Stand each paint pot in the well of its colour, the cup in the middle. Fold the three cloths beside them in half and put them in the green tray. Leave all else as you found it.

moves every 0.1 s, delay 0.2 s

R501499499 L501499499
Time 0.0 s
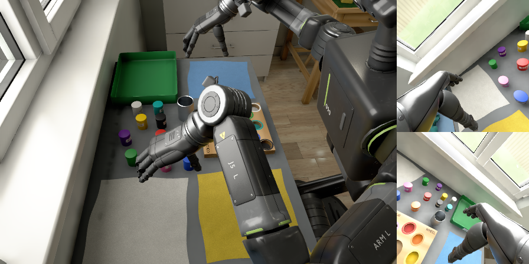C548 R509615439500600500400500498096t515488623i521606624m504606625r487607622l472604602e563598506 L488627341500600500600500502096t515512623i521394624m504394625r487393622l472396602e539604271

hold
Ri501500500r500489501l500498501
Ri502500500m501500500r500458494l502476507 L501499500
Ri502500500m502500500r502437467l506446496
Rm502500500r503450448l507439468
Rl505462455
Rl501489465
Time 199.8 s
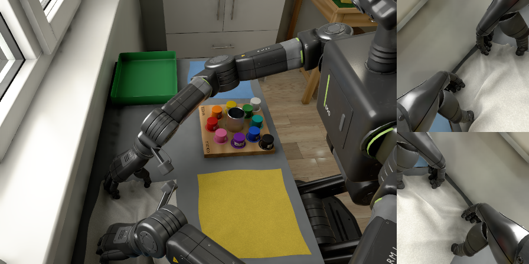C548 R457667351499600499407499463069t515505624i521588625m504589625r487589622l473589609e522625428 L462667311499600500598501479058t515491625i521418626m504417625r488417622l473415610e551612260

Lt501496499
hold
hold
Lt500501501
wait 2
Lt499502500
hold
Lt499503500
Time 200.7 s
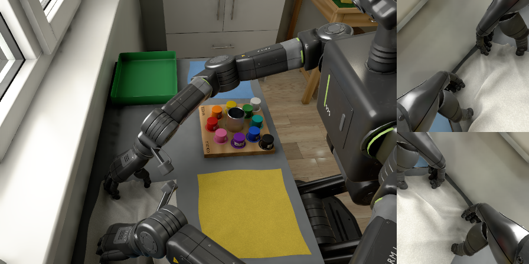C548 R457667351499600499407499463069t515505625i521588625m504589625r487589622l473589609e522625428 L462667311499600500598501479056t515488624i521418625m504417625r488417622l473415610e551612260

hold
hold
Lt499503500
hold
Lt499504500
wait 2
R501499501t501497500i500503500m500503500r500503500l499504499 L501499500t499507500i500497500m500498500r500497500l500497500
hold
Rt501496500 Lt499507499m500498500
Rt500502500i500497500m500497500r501497500l500495501 Lt500499500i500503500m500503500r500503500l500502500
Rt500508500i500491500m500491500r501491500l500489501 Lt500490500i500505500m500505500r500509500l500508500
Rt500511500i500488500m500488500r500489500l500492501 Lt501488500r500506500l500509500
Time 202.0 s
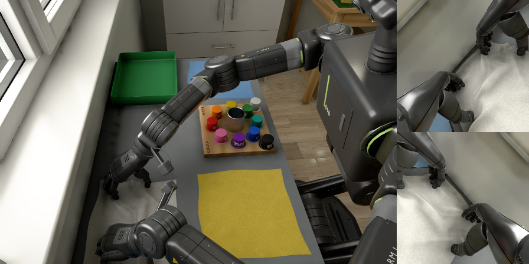C548 R457667351499600499407499463073t515503625i521591625m504591625r487591622l472593608e522625428 L462667311499600500598501479064t514495624i521415625m504416625r488414622l472412610e551612260

Rt500511500i500490500m500490500r500490500l500495500 Li500505500m500505500r500505500l500503499
Rt500503500i500495500m500495500r500495500l500497500 Lt500496500i500505500m500505500r500503500l500502499
Rt500503500i500498500m500498500r500497500 Lt500501500i500501500m500500501r500505500l500503500
Rt500504500m500499500 Lt501487498i500507499m500503499r500505500l500505500
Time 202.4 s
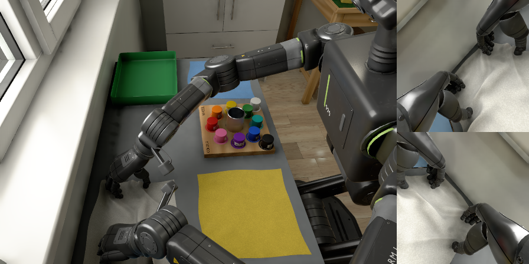C548 R457667351499600499407499463053t515511625i521579625m504579625r488579622l472582609e522625428 L463667310499600500598501479047t515484624i521421626m504422625r488422622l472420609e551612260

Lt502474494i500514497m500506498l500504500
Rt500505500 Lt502470492i500516497m500509498r500503499l500503500
Lt499510502i500496501m500499501r500497500l500497500
Rt501512498i500494499m500497499r500495500l500494500
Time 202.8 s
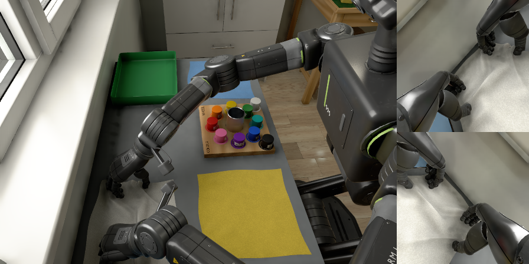C548 R457667351500600499407499463051t515511625i521578625m504577625r488578622l472580609e522625428 L462667310499600500598501479021t516467621i521432624m504427624r488427622l472425609e551612260

Rt500504500i500499500m501500500r500500499l500499500 Lr500497500
Ri500501500m500501500r500501500 Li500495501
Rr500503500 Lt500505500i500498500
R501499501
